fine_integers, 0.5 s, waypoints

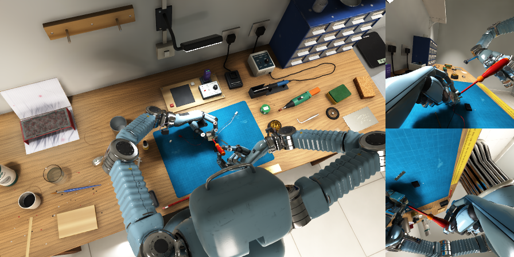R 329 -136 147, 66 73 19, -55 64 -53, 15, tips 16 72 126, 25 103 127, 7 104 127, -10 65 57, -22 62 51. L 445 -136 52, -72 -28 -64, -19 96 -20, 16, tips 15 -73 127, 27 -104 128, 8 -106 127, -9 -64 58, -22 -62 51. Camera 100 156 1187, 32 -19 -93, -34 -94 8
32865,-13632,14686,-8914,10524,2223,1462,1613,7222,12634,2540,10314,12691,651,10356,12729,-1010,6452,5722,-2200,6243,5079,44497,-13591,5232,1197,-22785,3395,1599,1450,-7264,12689,2667,-10391,12752,756,-10635,12736,-934,-6404,5812,-2199,-6237,5086

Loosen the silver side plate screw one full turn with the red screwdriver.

32902,-13363,14491,-5208,10912,1033,50,1837,8550,12126,2456,9412,12512,642,9429,12481,-973,6431,5791,-2130,6237,5059,44328,-13648,4896,1287,-22912,3398,219,1713,-8848,12092,2456,-9419,12523,672,-9543,12506,-955,-6442,5811,-2140,-6234,5062
